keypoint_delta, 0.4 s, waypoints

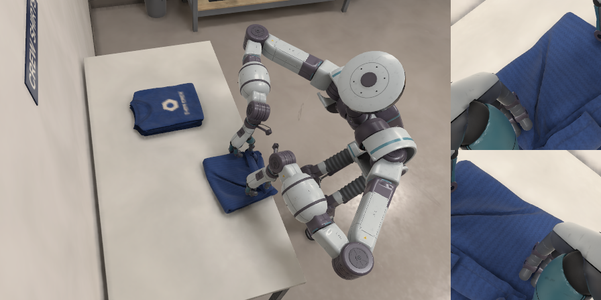R 180 1440 1005, 27 96 8, -89 28 -37, 35, tips 22 29 153, 30 85 155, 6 85 155. L 244 1440 804, 27 96 8, 94 -28 22, 36, tips 22 -29 153, 30 -85 155, 6 -85 154. Base. Camera 1509, 5 82 57, 100 -6 0

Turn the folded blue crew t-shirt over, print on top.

R485500495482508492506497502t500506500i500492500m500491500 L488500497478508494506497501t499492500i500508500m500508500 B500500500
